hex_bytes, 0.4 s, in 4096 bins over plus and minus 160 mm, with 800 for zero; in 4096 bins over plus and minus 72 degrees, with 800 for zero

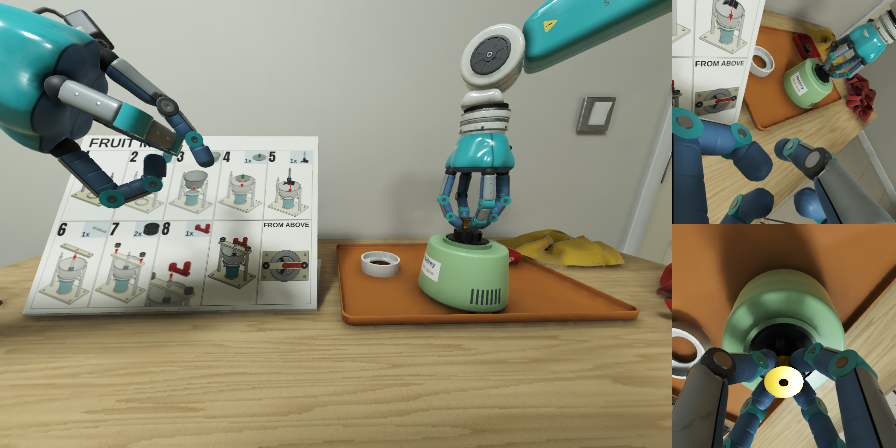R 209 79 341, 0 100 0, -15 0 -99, 18, tips 0 -16 122, 16 0 122, 0 15 122, -16 0 122. L -127 -10 215, 73 47 50, 40 -88 26, 6, tips 0 0 123, 19 0 91, 0 -19 91, -19 0 91. Base. Camera 206, 0 24 97, 100 0 0

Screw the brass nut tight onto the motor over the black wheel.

7FC7FE7FD7FC7FBD12F8D8007E881182680081F8008268207DC800820800800800800800800F4A800800800800800800800800800800800800800800800
